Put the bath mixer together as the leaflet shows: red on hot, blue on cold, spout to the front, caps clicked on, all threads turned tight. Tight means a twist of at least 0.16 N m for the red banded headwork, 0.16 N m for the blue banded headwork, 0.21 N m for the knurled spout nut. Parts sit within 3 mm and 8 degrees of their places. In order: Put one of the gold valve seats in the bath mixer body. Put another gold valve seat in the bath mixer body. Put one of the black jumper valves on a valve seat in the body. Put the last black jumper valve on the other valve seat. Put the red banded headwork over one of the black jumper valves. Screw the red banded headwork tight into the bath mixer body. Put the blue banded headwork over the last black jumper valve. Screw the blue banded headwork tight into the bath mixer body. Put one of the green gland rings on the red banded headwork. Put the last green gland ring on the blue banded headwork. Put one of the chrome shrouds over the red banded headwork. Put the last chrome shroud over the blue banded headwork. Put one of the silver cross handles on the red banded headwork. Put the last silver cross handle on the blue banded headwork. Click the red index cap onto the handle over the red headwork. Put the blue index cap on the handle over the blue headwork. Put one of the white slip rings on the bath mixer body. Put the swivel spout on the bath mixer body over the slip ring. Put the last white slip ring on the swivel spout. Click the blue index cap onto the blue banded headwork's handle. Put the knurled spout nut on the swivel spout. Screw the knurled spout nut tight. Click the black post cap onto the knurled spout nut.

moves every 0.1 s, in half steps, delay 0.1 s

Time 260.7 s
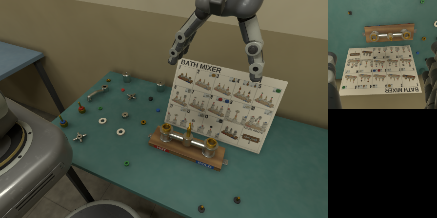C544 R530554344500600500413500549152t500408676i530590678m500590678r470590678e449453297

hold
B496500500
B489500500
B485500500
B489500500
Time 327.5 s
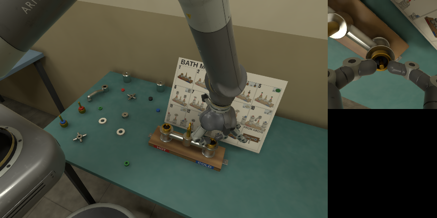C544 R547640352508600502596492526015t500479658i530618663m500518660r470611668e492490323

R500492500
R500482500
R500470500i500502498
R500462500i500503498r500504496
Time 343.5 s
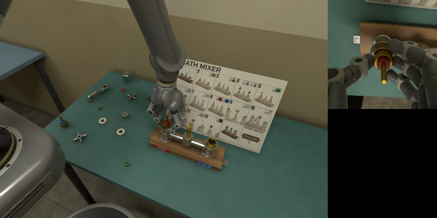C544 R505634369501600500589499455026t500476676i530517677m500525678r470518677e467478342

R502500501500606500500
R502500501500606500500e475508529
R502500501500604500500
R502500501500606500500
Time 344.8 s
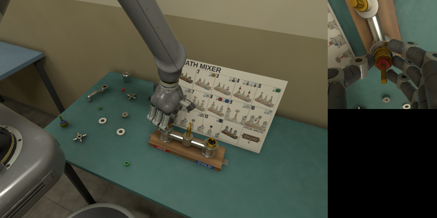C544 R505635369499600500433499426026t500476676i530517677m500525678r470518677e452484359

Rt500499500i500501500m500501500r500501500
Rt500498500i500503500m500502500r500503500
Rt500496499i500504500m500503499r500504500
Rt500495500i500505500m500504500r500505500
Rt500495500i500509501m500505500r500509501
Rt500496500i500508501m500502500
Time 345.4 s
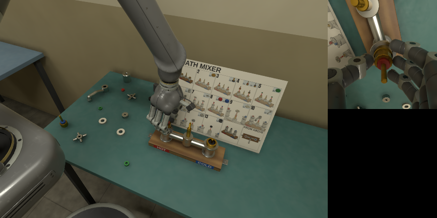C544 R505635369499600500433499426035t500471676i530522677m500530678r470522677e452483359

Ri500507501r500506501
Rm500499499
R500500500500496500500r500502500
R500498500500474500500m500499500e509494489
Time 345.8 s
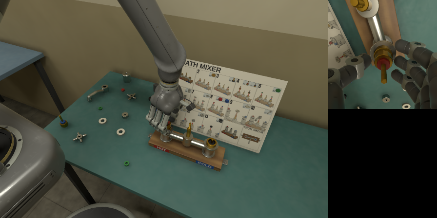C544 R505635369499600500433499425039t500468676i530529678m500531678r470529678e452483359

R500498500500450500500
R500498500500424500500
R497500501500402500500
R497500501500394500500e533486466
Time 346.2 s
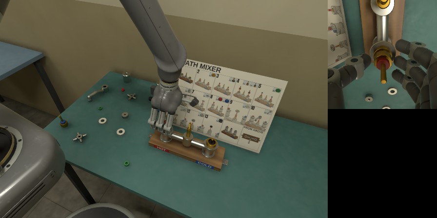C544 R505634369499600499474499403039t500468676i530530678m500530678r470530678e456481354

R498500499500394500500
R500498500500396500500
R498500499500394500500
R498500499500394500500
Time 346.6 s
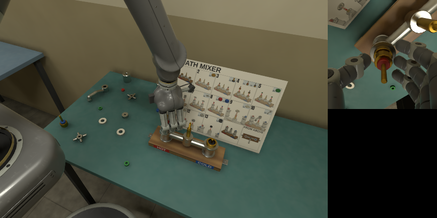C544 R505634369501600499554499416039t500468676i530530678m500530678r470530678e463479347

R499500497500396500500
R499500497500394500500
R499500497499394502500
R499500497499396502500e535498460
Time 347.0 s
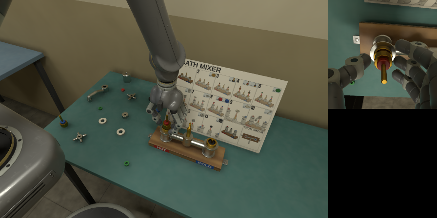C544 R504634369502600499599498484038t500468676i530530678m500530678r470530678e469477340

R501500498500396500500
R501498498500396500500
R501500498499394502500
R501500498499396502500
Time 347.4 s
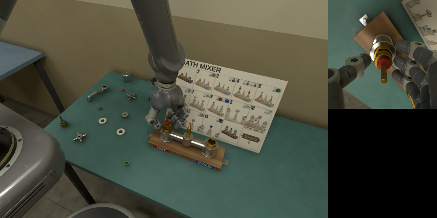C544 R504634369502600500579499562038t500468676i530530678m500530678r470530678e476478332

R503500499502396501500
R503500499502394501500
R503500499500394500500
R502500501500396500500
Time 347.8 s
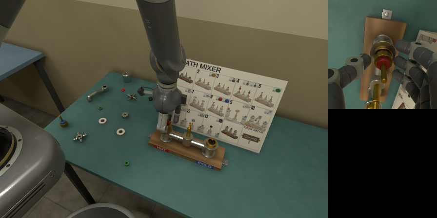C544 R505634368501600501518498598038t500468676i530530678m500530678r470530678e481479326

R502500501500396500500
R502500501500394500500
R500500500500398500500
R500502500500416500500
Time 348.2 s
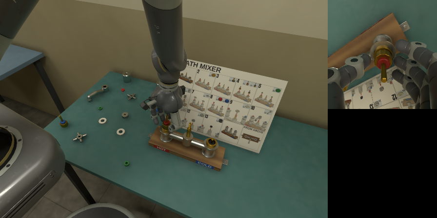C544 R505634369499600501432499573038t500468676i530530678m500530678r470530678e488482317

R500500500500438500500t500504500i500496500m500495500r500496500
R500500500500466500500i500495500
Rt500505500m500495500r500495500
Rt500504500i500495500m500499500r500495500
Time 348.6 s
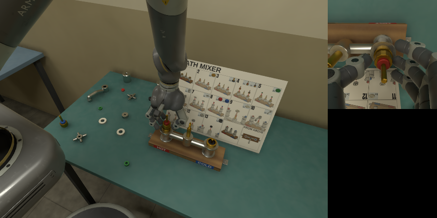C544 R505634369499600501409499541032t500471676i530526678m500527678r470527678e490483314

Rt500504500i500495500r500496500
Rt500504500r500496500
Rt500504499i500499500m500496499r500499500
Rt500514495i500495498m500490497r500494498
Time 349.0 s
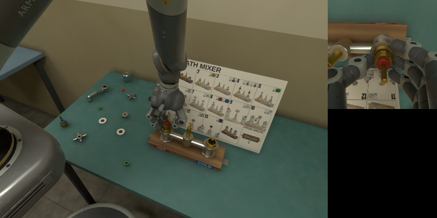C544 R505634369499600501409499542029t500475676i530521678m500527679r470522678e490483314

R499500502500504500500t500522490i500490496m500484495r500490496
R499500502500526500500t500520492i500491497m500486496
R497500501500552500500i500494498m500484496r500494498
R496498500500578500500t500516494i500498500r500498500e484490519
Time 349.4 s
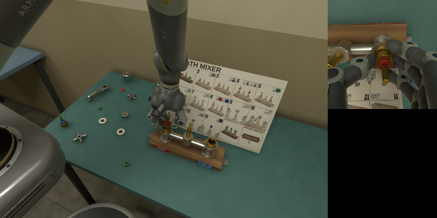C544 R506635368499600501413499550025t500478674i530514675m500527678r470514675e490483315

R495498502500598500500t500514495m500484496r500500501
R495498502500606500500t500512496i500501501m500485496r500502501
R497498503498606499500t500511497i500502501m500487497
R497500503498608499500t500509497i500503501m500488497r500503501
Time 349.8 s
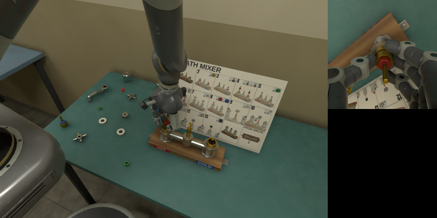C544 R505634368500600502475498597026t500478675i530513675m500527679r470513675e484480323

R499500504500608500500t500508497i500503501m500489497
R499500504500608500500t500507497i500503501m500490497r500503501
R499500504500608500500t500507498
R500500504500606500500
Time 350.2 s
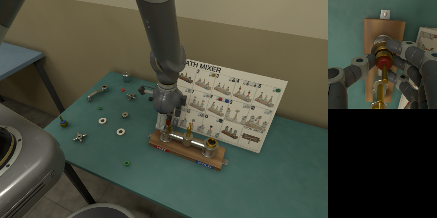C544 R505635368500600501555499584026t500477675i530516676m500527678r470516676e477478331

R499500504498606499500
R501500503498606499500
R501500503500606500500t500509497m500489497r500499500e475500529
R501500503501606498500
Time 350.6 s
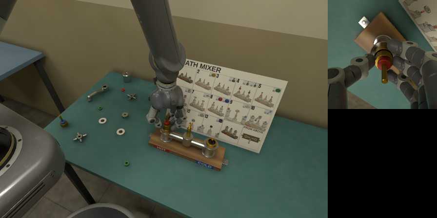C544 R504635369501600500599499516026t500477676i530516676m500526678r470517676e471478338

R502500501500606500500
R502500501500606500500
R502500501498604499500
R502500501498606499500e473506530
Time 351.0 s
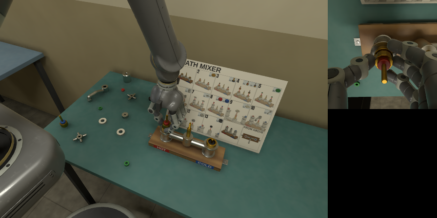C544 R505635369500600499578499438026t500477676i530516676m500526678r470516676e464478346

R502500501500606500500
R503500499500606500500t500508497r500501500
R501500498500606500500
R501500498498604499500
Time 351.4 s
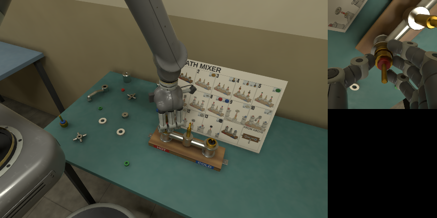C544 R505635369499600499507499400026t500477675i530516676m500526678r470516676e459480352

R501500498498602499500
R501500498500586500500
R499500497500562500500
R498500499500532500500t500509497
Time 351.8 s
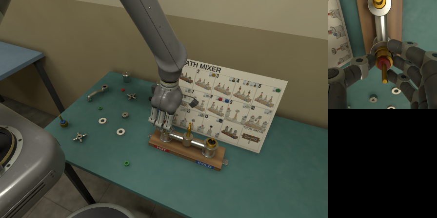C544 R505635369499600500440499420026t500477675i530516676m500526678r470517676e453483358

Rr500499500
R498500499
R498500499500500500500
hold
Rt500507498m500492498
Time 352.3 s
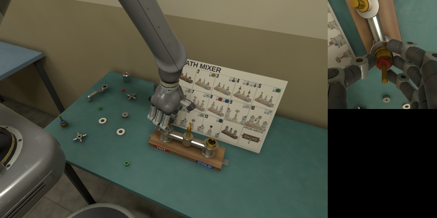C544 R505635369499600500433499426026t500477675i530516676m500526678r470516676e452483359

Rt500502499m500497499
Rt500499500i500501500m500501500r500501500
Rt500498500i500503500m500502500r500503500
Rt500497500i500504500m500504500r500504500
R500500500t500496500i500505500m500505500r500505500
Rt500493500i500510501r500510501
Ri500509501m500500499
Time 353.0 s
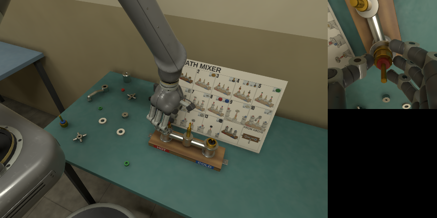C544 R505635369499600500433499426035t500472676i530521676m500531679r470520676e452483359

Rt500496500i500507501r500508501
Ri500504501r500504501
R500500500500496500500
R500500500500474500500r500501501
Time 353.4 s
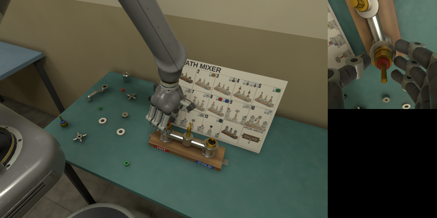C544 R505635369499600500433499426039t500468676i530529678m500530678r470529677e452483359

R500500500500448500500
R500500500500422500500
R497500501500404500500e531484467
R498498499501396498500
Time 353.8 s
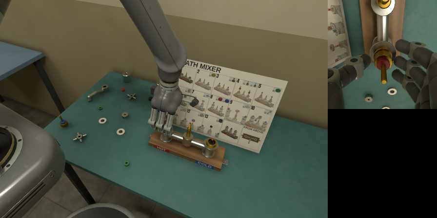C544 R505635369499600499475499403039t500468676i530529678m500530678r470530678e457481354

R498498499500394500500
R498500499500394500500
R500500500500396500500
R499500497500396500500
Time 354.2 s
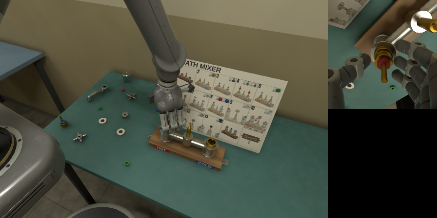C544 R505635369501600499546499411039t500468676i530529678m500530678r470530678e462479348

R499500497499394502500
R498500499499394502500
R500498500500394500500
R499498497502396501500
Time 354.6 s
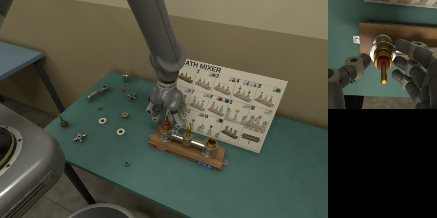C544 R505635369501600499596499473039t500468676i530529678m500530678r470530678e468478342

R499500497501396503500e536500459
R501500498500396500500
R503500499500394500500
R501500498500394500500
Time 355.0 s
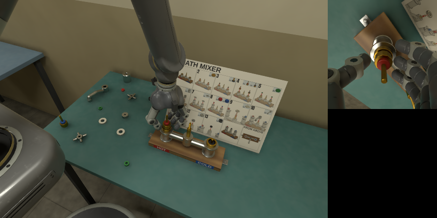C544 R505635369501600500585499553039t500468676i530529678m500530678r470530678e474478334

R503500499500396500500
R503500499499396502500
R503500499500396500500
R501500498500396500500
